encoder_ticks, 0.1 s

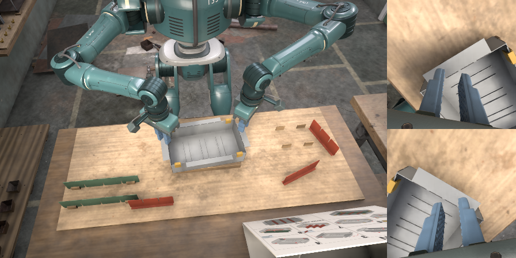R joints 82 36 -80 98 -95 94 -78, 470 -133 127, 1 3 -100, -64 -77 -3, 19. L joints 104 37 -108 105 -81 74 -65, 445 129 126, 2 -6 -100, 76 -64 5, 19. Torso joints 364. Base. Camera 979 -67 833, -60 3 -80, 9 100 -2
2982,2453,1134,3168,964,3121,1160,19,3228,2470,816,3245,1124,2894,1310,19,364,0,0,2048

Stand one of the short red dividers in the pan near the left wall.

2997,2449,1131,3182,968,3147,1179,19,3246,2455,815,3252,1130,2928,1330,19,365,0,0,2048
